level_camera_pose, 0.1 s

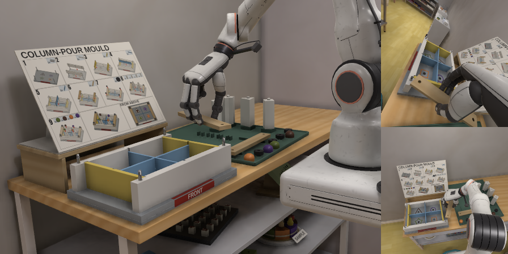R 37 273 1265, -1 100 1, -87 0 -50, 34, tips 21 39 177, 34 95 178, 9 94 178, -14 61 79, -31 59 72. Base. Camera 426, -1 23 97, 100 4 0
R509568566499600501413500450034t500500500i500500500m500500500r500500500l500500500 B500500500

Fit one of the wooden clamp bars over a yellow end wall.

R506567560500600500422500438020t502522494i498488497m499488496l501500501
